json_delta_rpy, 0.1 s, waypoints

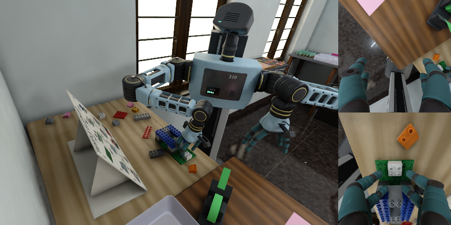R 364 -124 49, -11 -18 -98, 77 -64 3, 47, tips 18 -32 131, 19 31 131, -19 23 130, -19 -23 129. L 431 150 191, -1 0 -100, 19 -98 0, 112, tips 19 66 131, 19 -66 131, -19 -66 131, -19 66 131. Base. Camera 1006 -123 624, -84 -12 -53, -19 98 8

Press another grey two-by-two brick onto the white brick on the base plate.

{"right": {"position": {"x": 15.2, "y": 22.5, "z": 21.0}, "rotation": {"roll": -1.3, "pitch": 1.1, "yaw": -0.2}, "grip": 0.40, "thumb": {"thumb_x": 0.1, "thumb_y": 1.1, "thumb_z": 0.3}, "index": {"index_x": 0.0, "index_y": -0.9, "index_z": 0.1}, "middle": {"middle_x": 0.0, "middle_y": 7.0, "middle_z": 1.0}, "ring": {"ring_x": 0.0, "ring_y": -5.6, "ring_z": 1.1}}, "left": {"position": {"x": 0.4, "y": 0.1, "z": -0.5}}, "base": {"forward": -0.4, "left": -0.3, "turn_left": 0.0}}
